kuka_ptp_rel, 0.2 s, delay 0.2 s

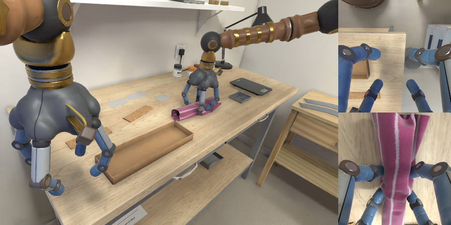R joints 56 59 -109 91 57 -74 -87, 627 -281 932, 0 0 -100, -67 74 0, 56, tips 0 -38 178, 39 4 178, 3 38 178, -36 -3 177. L joints 78 65 -114 122 56 -85 7, 486 328 1049, 0 0 -100, -71 70 1, 79, tips 0 49 179, 49 0 179, 0 -49 179, -50 0 179. Torso joints 618. Base. Camera 161 407 1367, 59 -63 -51, -68 -72 10

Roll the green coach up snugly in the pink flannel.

R: PTP_REL {A1 -0.26, A2 0.73, A3 0.76, A4 3.23, A5 0.24, A6 -2.15, A7 2.28}
R: GRIP(40.5)
